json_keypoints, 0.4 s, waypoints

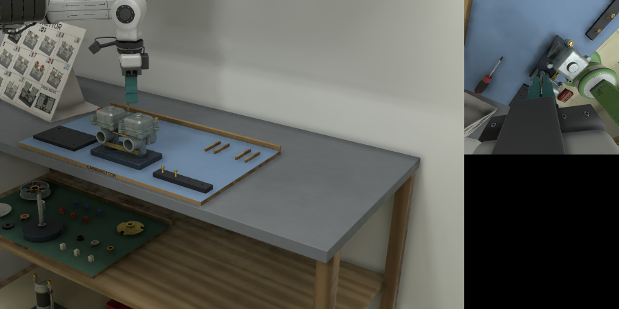R 663 -7 166, 0 0 -100, -72 -70 0, 8. Base. Camera -581 -1080 705, 78 48 -39, 53 -85 2
{"arm": {"points": [663.0, -7.7, 285.6, 673.1, 2.3, 165.6, 653.0, -17.2, 165.6]}, "base": [0.0, 0.0, 0.000]}

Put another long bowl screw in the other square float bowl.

{"arm": {"points": [663.3, -7.2, 280.3, 670.7, -0.1, 160.3, 656.3, -14.0, 160.3]}, "base": [0.0, -0.2, 0.000]}
